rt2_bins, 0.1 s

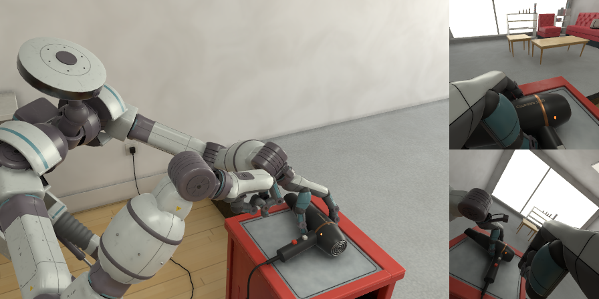R 822 -181 1092, 28 24 -93, 70 61 37, 0, tips 30 55 100, 26 60 154, 8 55 93. L 952 38 917, 32 -38 -87, -76 -66 1, 79, tips 20 -8 153, 29 -108 155, 6 -106 154. Camera 962 -972 1712, -26 83 -49, 95 31 3

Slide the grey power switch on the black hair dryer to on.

0 128 128 128 128 128 128 255 128 128 128 128 128 128 128 128 128 127 128 129 128 128 128 67 128 132 128 128 125 128 128 125 128
